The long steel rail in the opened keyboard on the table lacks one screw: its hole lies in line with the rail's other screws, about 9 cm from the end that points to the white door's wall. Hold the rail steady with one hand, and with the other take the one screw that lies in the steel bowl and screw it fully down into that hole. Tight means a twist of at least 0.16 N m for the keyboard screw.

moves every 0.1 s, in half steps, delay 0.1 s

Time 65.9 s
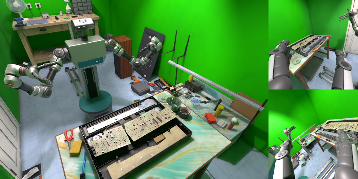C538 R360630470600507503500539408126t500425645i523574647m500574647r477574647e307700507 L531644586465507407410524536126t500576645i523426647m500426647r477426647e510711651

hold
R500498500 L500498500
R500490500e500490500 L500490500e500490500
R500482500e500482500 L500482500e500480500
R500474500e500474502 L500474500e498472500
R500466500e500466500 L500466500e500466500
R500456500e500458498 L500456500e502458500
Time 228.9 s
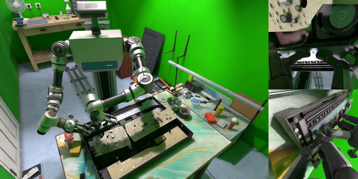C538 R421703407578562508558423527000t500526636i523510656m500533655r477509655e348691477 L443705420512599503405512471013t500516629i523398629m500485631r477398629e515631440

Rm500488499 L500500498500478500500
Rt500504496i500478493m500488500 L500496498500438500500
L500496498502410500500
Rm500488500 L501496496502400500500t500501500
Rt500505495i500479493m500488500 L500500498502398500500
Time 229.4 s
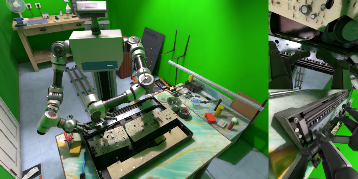C538 R421703407578562508558423527000t500526636i523510656m500533656r477509655e348691477 L444704420508599509430512429012t500516629i523399630m500485631r477397629e516633441

Ri500478492m500488500 L500500498500400500500
Rm500489499 L500502498500400498500
Ri500479492 L500500498500400500500
Rt500505496i500480493 L500500500500400500500
Ri500480492m500489499 L502502500500400500500
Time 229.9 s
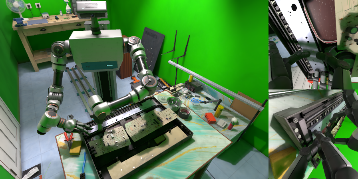C538 R421703407578562508558423527000t500525636i523509655m500533656r477509655e348691477 L443704420498599511517512402013t500516629i523399630m500485631r477397629e521638443

Rt500505496 L500502498500400500500
Rt500507495 L500504498502400500500
Rt500509492m500489499 L498504500502400500500
Rt500506495i500478492 L500508500500400500500
L500508498500422500500
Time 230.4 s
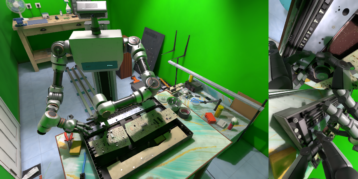C538 R421703407578562508558423527000t500526635i523509655m500534656r477509655e348691477 L443705420489599504593512466013t500516629i523399630m500485631r477397629e527644448

L500506500500464500500
Rt500506496i500477492 L500504500500492500500
L500502498
Rm500488498 L500500498500500500500
Ri500478492m500488499
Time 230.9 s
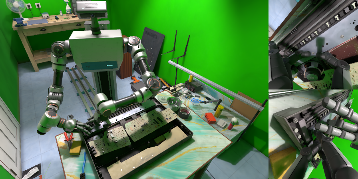C538 R421703407578562508558423527000t500527636i523509655m500534655r477509655e348691477 L443705420488599502598512482013t500516629i523399630m500485631r477397629e528646449

Rt500505495 L499502498
Ri500478493 Lt500495500m500506500
hold
Rt500505495m500487500
Ri500480493 Lt500496500m500506499
Ri500477492 Lt500497500m500506499
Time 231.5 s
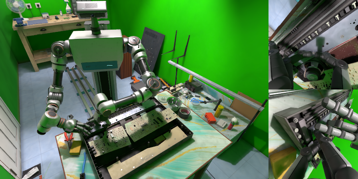C538 R421703407578562508558423527000t500527635i523509656m500534656r477509655e348691477 L443706420488599502598512481004t500512629i523399630m500490631r477397629e528646449

Rm500488499 Lt500496500m500505500
Ri500478492 Lt500501500m500501500
Lt500494496i500501500m500511493r500503502
Rm500488499 Lt500488491i500503503m500520484r500505504
Ri500479492 Lt500484487i500506505m500526477r500506505
Rt500506496i500481493 Li500506505r500506505
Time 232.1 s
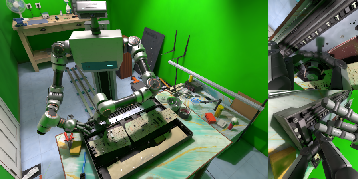C538 R421703407578562508558423527000t500526636i523509656m500534656r477509655e348691477 L443705420488599502598512481000t500510629i523402633m500493631r477401631e528646449

Lt500483487i500507505m500527477r500506505
Ri500480492 Li500506504r500507505
Li500504503r500507504
Rt500505495 Li500505503r500507504
Ri500479492 Lr500507504
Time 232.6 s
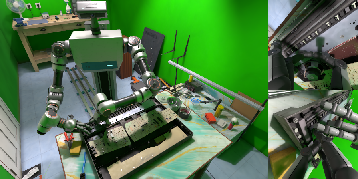C538 R421703407578562508558423527000t500527636i523509655m500534656r477509655e348691477 L443705420488599502598512481000t500510629i523410639m500493631r477411638e528646449

Rt500505494i500479493 Li500502501r500506503
Li500503501r500505503
Rt500505495 Li500503502r500505503
Li500504502
Li500504502m500528476r500505503
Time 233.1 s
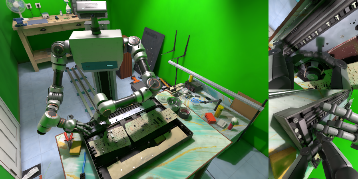C538 R421703407578562508558423527000t500526635i523509655m500534656r477509655e348691477 L443705420488599502598512481000t500510629i523415642m500493631r477418643e528646449

Li500502501
Li500502501
Rm500488499
Rt500506496
Ri500478492 Li500487492r500487492
Li500484490r500483490
Li500484489r500483490
Rt500505495 Li500488490r500485489
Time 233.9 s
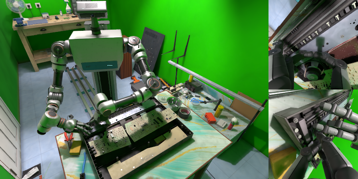C538 R421703407578562508558423527000t500527636i523509655m500534656r477509655e348691477 L443705420488599502598512481000t500510629i523407637m500493632r477410638e528646449

Li500491492r500489491
Rm500488500 Lr500493494
Rt500505495i500478493
hold
Rm500488499
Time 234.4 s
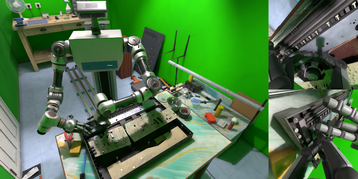C538 R421703407578562508558423527000t500526636i523509656m500535656r477509655e348691477 L443705420488599502598512481000t500510629i523397628m500493632r477396628e528645449

hold
Ri500480493
Ri500478492m500488499
hold
Ri500480493 L501502496500520500500
Rt500506496i500480493 L501502496500554500500
Rm500488498 L501502496500578500500
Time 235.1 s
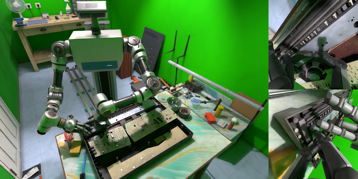C538 R421703407578562508558423527000t500526636i523509656m500534656r477509655e348691477 L443705420488599503595512470000t500510629i523397628m500493632r477396628e527645448

L500504498500588500500
Rm500488499 L499504498500588500500
Rt500505495 L499504496500588500500
Ri500480492 L499504496500588498500
Rm500487500 L499502498500588498500
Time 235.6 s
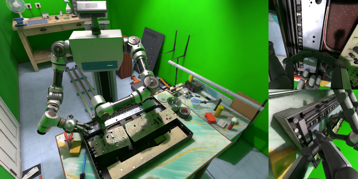C538 R421703407578562508558423527000t500527635i523509655m500535655r477509655e348691477 L443705420496599511535512407000t500510629i523396628m500493632r477396628e523640445

Ri500480492 L499502498500588500500
L499504498500588500500
Ri500478492 L499504498500588500500
Ri500478492m500488499 L499502498500586500500
L499502498500586500500
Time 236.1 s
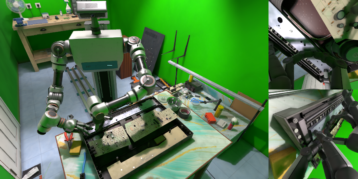C538 R421703407578562508558423527000t500526636i523509655m500534656r477509655e348691477 L443705420504599511463512408000t500510629i523396628m500493632r477396628e518637442

L499504498500588500500
Ri500477492 L499502498500588500500
Rt500506496m500488499 L499502498500588500500
Rt500506495i500477492 L499504498500568498500
Ri500478493 L499504498500534498500
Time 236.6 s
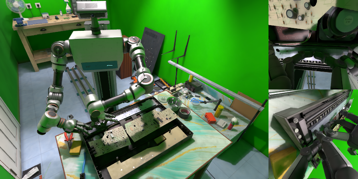C538 R421703407578562508558423527000t500526636i523509655m500534656r477509655e348691477 L443705420511599504406512467000t500510629i523396628m500493632r477396628e515631440

Ri500479493
Rt500505494m500488500
hold
Lt500491494m500516489
Rt500506495 Lt500499500m500501500
Lt500501500m500499500
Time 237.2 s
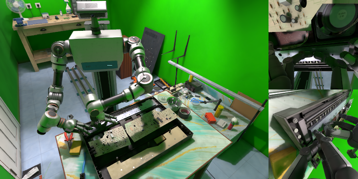C538 R421703407578562508558423527000t500526635i523509655m500534656r477509655e348691477 L443705420512599503405512471000t500510629i523396628m500493632r477396628e515631440

Lt500502500m500498500
Ri500480493m500488499 Lt500503500m500497500
Rt500505496 Lt500504500m500497500
Rt500506495m500488498 Lt500507500m500492500
Lt500507500i500501501m500494499r500501501
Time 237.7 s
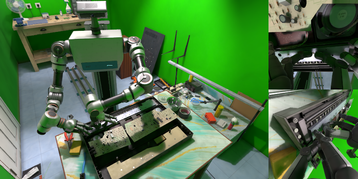C538 R421703407578562508558423527000t500526636i523509656m500533656r477509655e348691477 L443706420512599503405512471007t500513629i523396628m500489632r477396628e515631440

Lt500506500m500496499
Ri500480492 Lt500505500
Rm500488500 L500498498500476500500
L500496498500436500500
Rt500505495 L500496498500410500500t500499501
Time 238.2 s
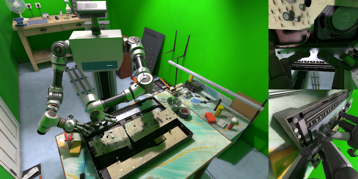C538 R421703406578562507558423527000t500525636i523510655m500532656r477509655e348691476 L443705420511599506413512451016t500519628i523397629m500485631r477397629e515632440

Rt500506494m500487500 L502496492500400500500t500498501
Ri500478492m500487500 L499498496502398500500
Ri500480493m500488500 L500500498502398500500t500498500
Rm500489499 L502502499502400500500
Ri500479493 L502502499502400500500
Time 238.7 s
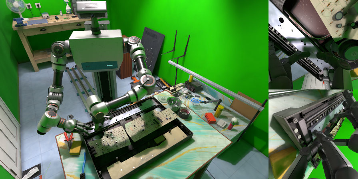C538 R421703407578562508558423527000t500525636i523509655m500534657r477509655e348691477 L443704420501599512489512401014t500517629i523397629m500485631r477397629e520637443

Rm500488498 L500502500500400500500t500499500
Rt500507494i500478492m500487498 L500502500500400500500
Rt500505496i500479493m500489499 L500500500500400500500
Rm500489499 L500504498500400500500
L500504498500400500500
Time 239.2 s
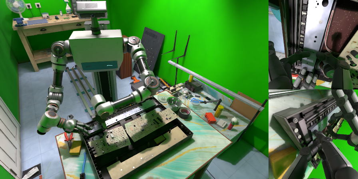C538 R421703407578562508558423527000t500525636i523509655m500533656r477509655e348691477 L443704420491599507574512433014t500517629i523397629m500485631r477397629e525642446

L500508500502400500500
L500508500502422500500
L500506500500464500500
hold
L500502498500500500500
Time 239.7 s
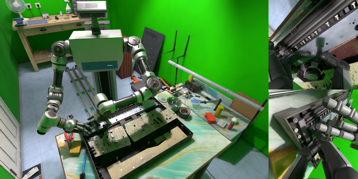C538 R421703407578562508558423527000t500525636i523509655m500534656r477509655e348691477 L443706420488599502598512481013t500516629i523397629m500485631r477397629e528645448

Rt500505495m500489500
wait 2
Lt500495500m500505500
Rm500489499
Lm500505500
Rt500506496 Lt500496500m500505500
Ri500480493m500489499 Lt500497500m500505500
Rt500507494 Lt500496500m500505500
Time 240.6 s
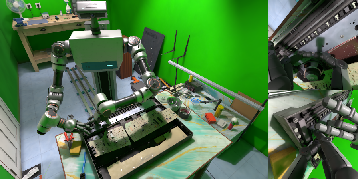C538 R421703407578562508558423527000t500525636i523509656m500533656r477509655e348691477 L443706420488599502597512481001t500510629i523397629m500492631r477397629e528645449

Rt500509492 Lt500496500m500501500
Rt500506495 Lt500497497i500501501m500506496
Lt500491493i500504504m500516488r500503503
Rm500488499 L499502498t500486488i500506505m500525480r500506505
Rt500506495 Lt500484488i500506505m500527478r500508506
Rt500507495m500488498 Lt500484487i500506505r500506505
Rt500505497 Li500506505r500506505
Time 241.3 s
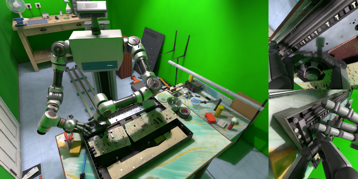C538 R421703407578562508558423527000t500526636i523509655m500534656r477509655e348691477 L443706420488599502597512481000t500509629i523403634m500492631r477404635e528645448

Lt500483487i500507505m500527477r500507505
Rm500488499 Li500506504
Rt500504496
Li500505503r500504502
Rm500488500 Li500505503r500505503
Rt500504496i500480492
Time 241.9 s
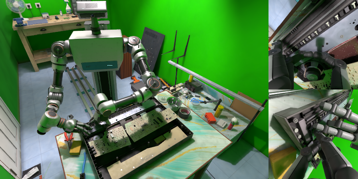C538 R421703407578562508558423527000t500527635i523509655m500534655r477509655e348691477 L443706420488599502597512481000t500509629i523413641m500492632r477414641e528645448

Li500504502r500505502
hold
Ri500480492
Ri500480493 Li500503501r500504502
Li500487492r500487492
Li500484489r500484490
Rm500488499 Li500484489r500484490
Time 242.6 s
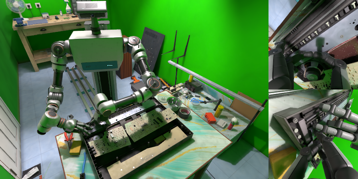C538 R421703407578562508558423527000t500526636i523509655m500534656r477509655e348691477 L443706420488599502597512481000t500509629i523412640m500492632r477415641e528645448

Ri500479493 Li500489491r500487490
Li500492493r500491493
Ri500478492
Rt500505496i500479493 Lr500497497
hold
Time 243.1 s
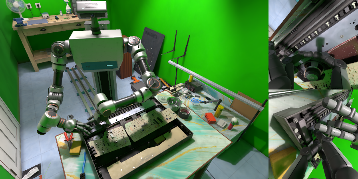C538 R421703407578562508558423527000t500526636i523509655m500534656r477509655e348691477 L443706420488599502597512481000t500509629i523398629m500492632r477397629e528645448

hold
Rm500488498
Rm500488499
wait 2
L500502498500536500500
Rm500488500 L500502498500574500500
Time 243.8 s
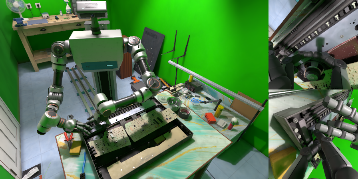C538 R421703407578562508558423527000t500526636i523509655m500534655r477509655e348691477 L443706420488599502597512481000t500509629i523397628m500492632r477397628e528645448

Rt500504495 L499502498500586500500
L499502498500588500500
Rm500488500 L499502498500588500500
L499502498500588500500
Rm500489499 L499502498500588500500
